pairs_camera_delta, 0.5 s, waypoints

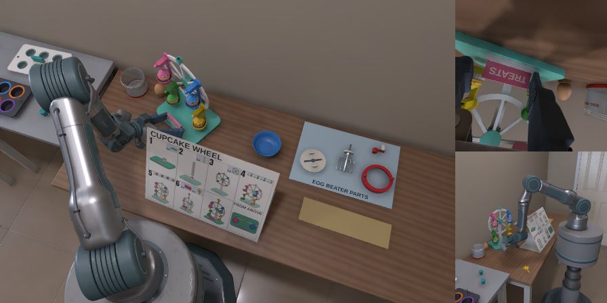R -238 -130 1309, 54 -34 77, -77 -56 30, 90. Base. Camera 1161, -3 -43 -90

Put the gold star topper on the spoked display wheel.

position x=-19 y=+11 z=-16 rotation rx=-0.9 ry=-1.2 rz=+0.6 | base forward=+0 left=+0 turn_left=+0.0
